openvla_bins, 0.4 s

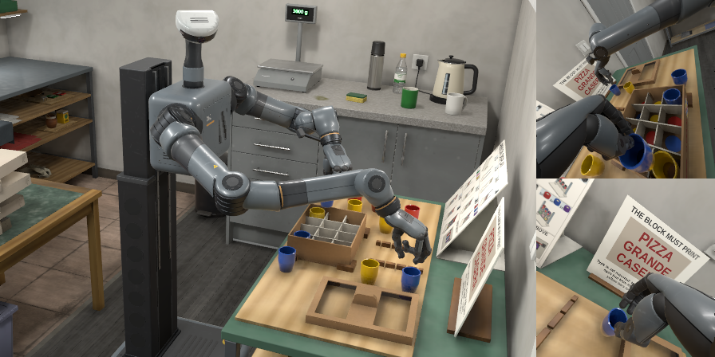R 365 198 1603, 1 91 42, 91 16 -37, 24, tips 17 27 123, 25 67 125, 6 67 124, -13 40 67. L 192 34 1870, -9 95 31, -45 -32 84, 0, tips 17 -39 123, 24 -52 125, 6 -50 124, -13 -42 57. Base. Camera 878, 5 -93 -37

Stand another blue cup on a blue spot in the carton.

146 140 118 127 154 140 63 128 128 128 128 128 128 128 128 128 128 128 128 96 152 102 128 128 128 0 128 128 128 128 128 128 128 128 128 128 128 128 128 128 128
